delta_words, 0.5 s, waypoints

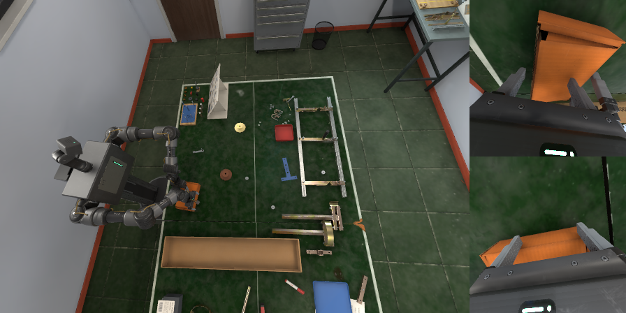R -467 1522 237, 13 99 -2, -16 0 -99, 110. L -572 1491 322, 5 93 -36, 98 -12 -18, 85. Base. Camera 1584, -10 93 37, 99 10 0

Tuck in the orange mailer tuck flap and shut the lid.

R left 9 up 98 near 38 cw 1 L left 9 down 17 away 2 tipaway 1 tipleft 4 close 1 B500500500
